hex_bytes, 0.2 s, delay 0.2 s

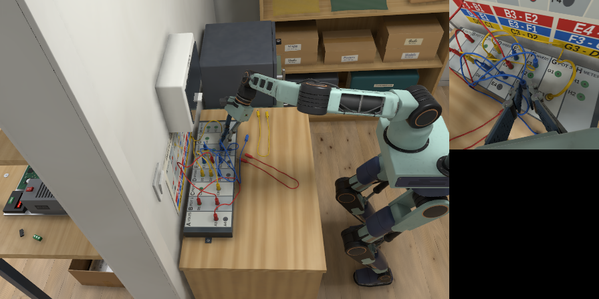R -116 1158 1048, -47 81 -34, -59 0 81, 12. Base. Camera 2005, -7 75 65, 100 10 0

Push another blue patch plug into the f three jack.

7B67FE84A8007F87FFFFF800800800
